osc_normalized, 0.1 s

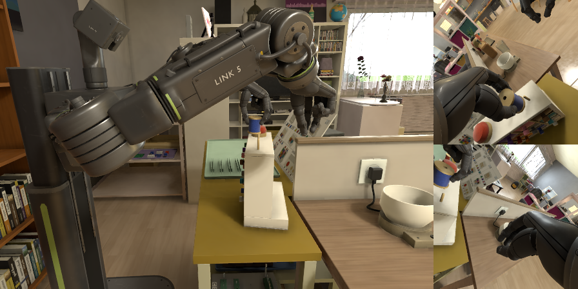R 583 -341 1091, 11 9 -99, 76 64 14, 6, tips 12 30 105, 20 48 105, 5 48 105, -8 34 56, -17 33 50. L 516 -156 1076, -1 0 -100, -98 21 1, 24, tips 13 -22 104, 20 -58 105, 5 -58 105, -9 -35 47, -18 -35 43. Base. Camera 386 -821 1200, 4 96 -27, 100 -5 -2

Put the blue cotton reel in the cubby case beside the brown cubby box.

[0.000, 0.000, 0.000, 0.000, 0.000, 0.000, 0.86, 0.000, 0.000, 0.000, 0.000, 0.000, 0.000, 0.000, 0.000, 0.000, 0.000, 0.000, 0.000, 0.000, 0.000, 0.000, 0.010, -0.017, -0.012, 0.000, 0.000, 0.000, 0.77, 0.000, 0.000, 0.000, 0.000, 0.000, 0.000, 0.000, 0.000, 0.000, 0.000, 0.000, 0.000, 0.000, 0.000, 0.000, 0.000, 0.000, 0.000]
